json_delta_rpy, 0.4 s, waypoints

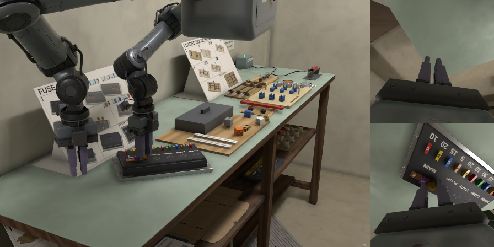R 281 -75 73, 0 0 -100, -21 -98 0, 25. L 301 259 152, 0 0 -100, -71 -71 0, 14. Base. Camera -324 1191 649, 33 -89 -33, -94 -35 1

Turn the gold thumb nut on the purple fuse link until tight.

{"right": {"position": {"x": -0.6, "y": 0.5, "z": 0.5}, "rotation": {"roll": 0.3, "pitch": 0.3, "yaw": -38.1}, "grip": 0.00}, "left": {"position": {"x": -0.3, "y": 0.0, "z": 0.2}, "rotation": {"roll": 0.2, "pitch": -0.1, "yaw": 0.0}}, "base": {"forward": -0.2, "left": -0.5, "turn_left": 0.0}}
